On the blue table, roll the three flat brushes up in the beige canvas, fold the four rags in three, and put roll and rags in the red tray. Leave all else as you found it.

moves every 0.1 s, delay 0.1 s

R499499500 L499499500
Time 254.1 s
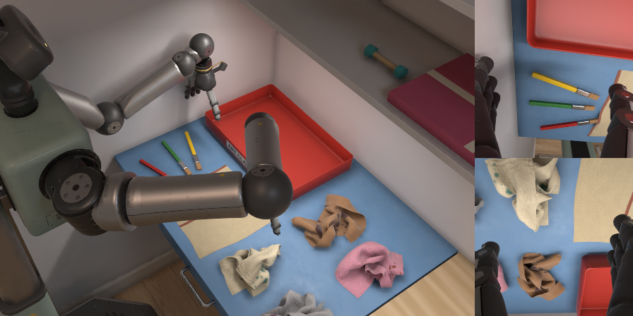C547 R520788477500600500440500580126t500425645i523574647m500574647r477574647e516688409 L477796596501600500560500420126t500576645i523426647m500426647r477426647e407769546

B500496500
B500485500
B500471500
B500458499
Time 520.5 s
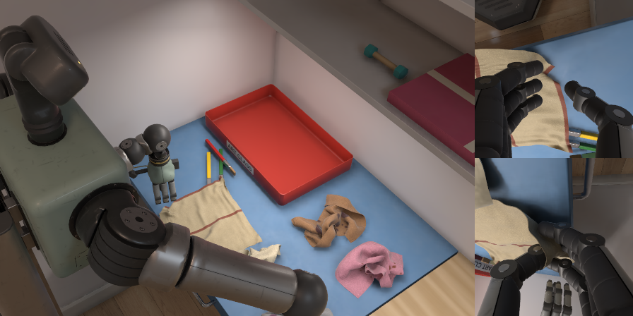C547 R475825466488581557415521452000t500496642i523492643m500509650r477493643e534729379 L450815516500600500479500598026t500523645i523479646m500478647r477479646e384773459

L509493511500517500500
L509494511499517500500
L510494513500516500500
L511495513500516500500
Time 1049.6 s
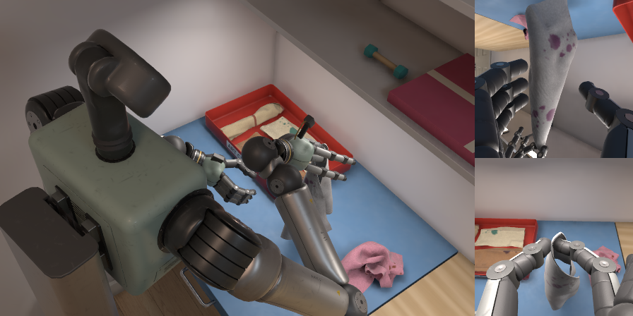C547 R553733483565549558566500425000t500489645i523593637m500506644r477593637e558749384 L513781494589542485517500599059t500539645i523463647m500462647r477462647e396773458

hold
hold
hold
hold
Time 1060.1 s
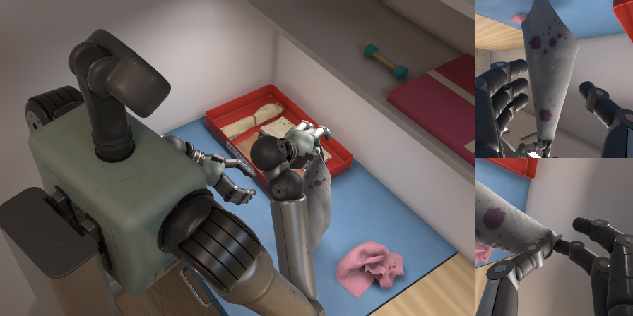C547 R552734485554554564521417552000t500489645i523530647m500506644r477530647e539763385 L513781494589542485517500599059t500539645i523463647m500462647r477462647e396773458

hold
hold
hold
hold
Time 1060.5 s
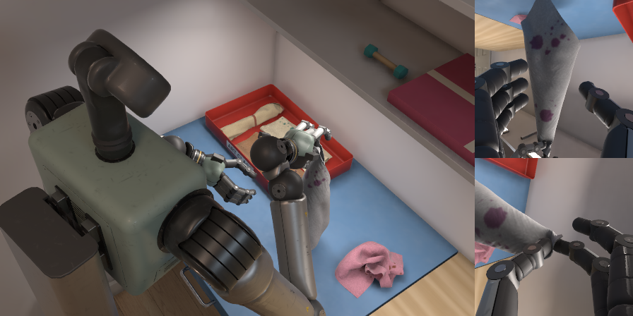C547 R552734485554554564521417552000t500489645i523530647m500506644r477530647e539763385 L513781494589542485517500599059t500539645i523463647m500462647r477462647e396773458

hold
hold
hold
hold
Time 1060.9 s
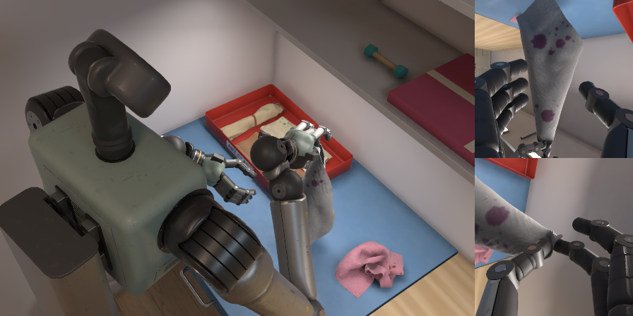C547 R552734485554554564521417552000t500489645i523530647m500506644r477530647e539763385 L513781494589542485517500599059t500539645i523463647m500462647r477462647e396773458

hold
hold
hold
hold
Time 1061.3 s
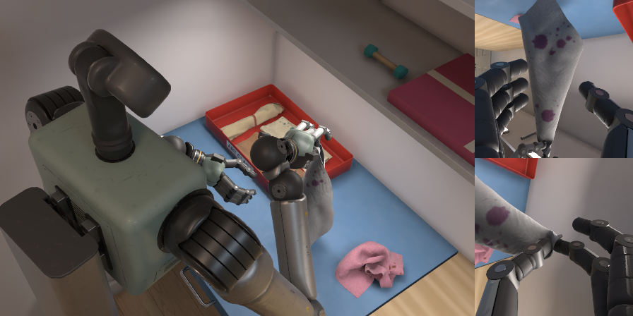C547 R552734485554554564521417552000t500489645i523530647m500506644r477530647e539763385 L513781494589542485517500599059t500539645i523463647m500462647r477462647e396773458

hold
hold
hold
hold
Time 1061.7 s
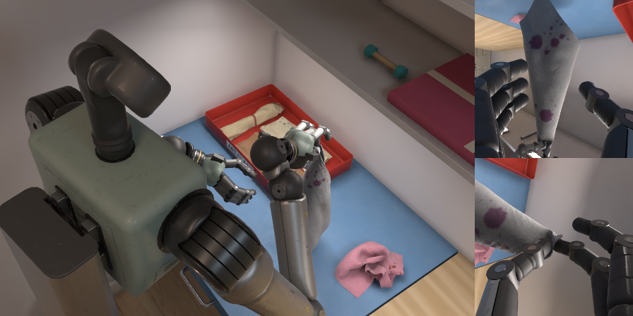C547 R552734485554554564521417552000t500489645i523530647m500506644r477530647e539763385 L513781494589542485517500599059t500539645i523463647m500462647r477462647e396773458

hold
hold
hold
hold
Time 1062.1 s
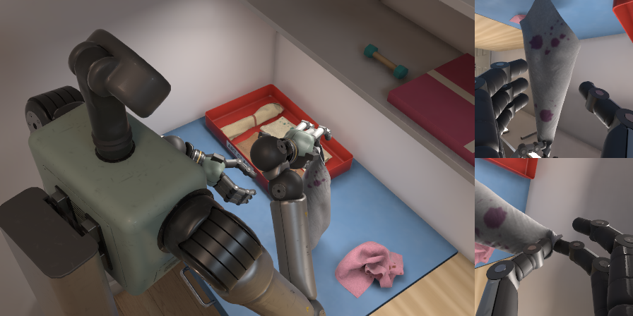C547 R552734485554554564521417552000t500489645i523530647m500506644r477530647e539763385 L513781494589542485517500599059t500539645i523463647m500462647r477462647e396773458

hold
hold
hold
hold
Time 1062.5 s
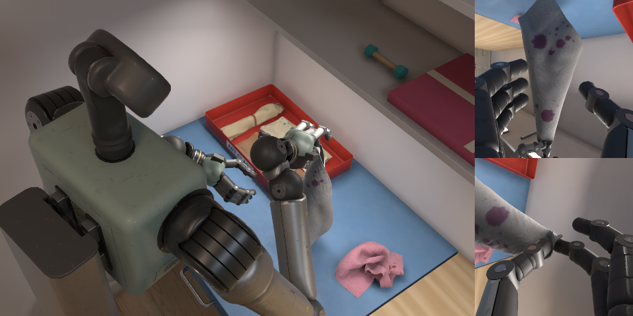C547 R552734485554554564521417552000t500489645i523530647m500506644r477530647e539763385 L513781494589542485517500599059t500539645i523463647m500462647r477462647e396773458

hold
hold
hold
hold
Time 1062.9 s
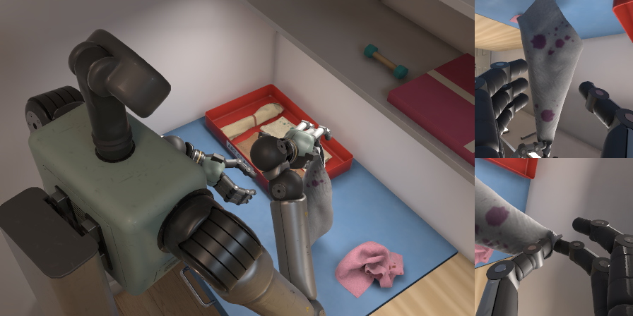C547 R552734485554554564521417552000t500489645i523530647m500506644r477530647e539763385 L513781494589542485517500599059t500539645i523463647m500462647r477462647e396773458

hold
hold
R499499499499498499500
R499499500497496497500
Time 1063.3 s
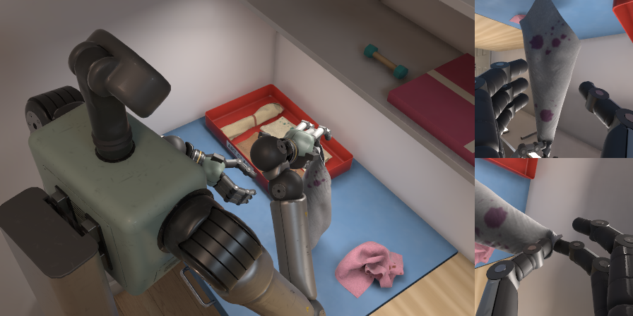C547 R552734485553554565520418553000t500489645i523530647m500506644r477530647e538764385 L513781494589542485517500599059t500539645i523463647m500462647r477462647e396773458

R499499500495494494500
R499500500494492492500
R498500500494492492500
R498499500493492493500
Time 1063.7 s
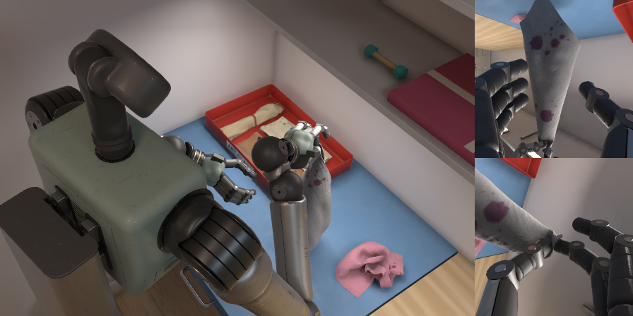C547 R551734486552554566505421561000t500489645i523530647m500506644r477530647e536765385 L513781494589542485517500599059t500539645i523463647m500462647r477462647e396773458

R499499500493492493500
R499499500493492492500
R499499500494492492500
R499499500494492492500
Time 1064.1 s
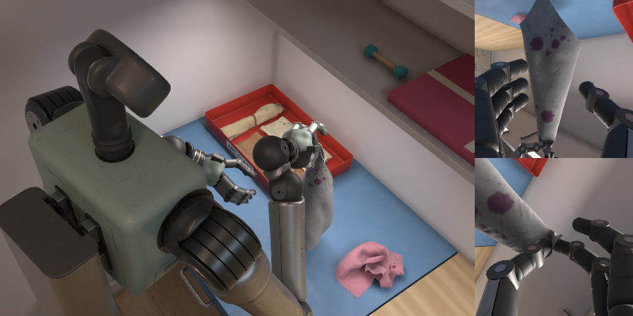C547 R551734486550555567488428568000t500489645i523530647m500506644r477530647e532766386 L513781494589542485517500599059t500539645i523463647m500462647r477462647e396773458

R499500500493491492500
R498499500493491492500
R498499500494492492500e485505506
R499499500494492492500e486504506
